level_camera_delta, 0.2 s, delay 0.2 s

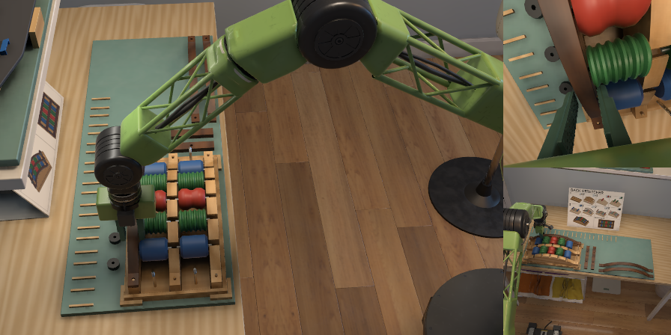R -235 1128 850, -1 100 0, 100 1 9, 28. Base. Camera 2001, 1 73 68, 100 -1 0

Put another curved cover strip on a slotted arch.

R503469515500500500501 B500500500
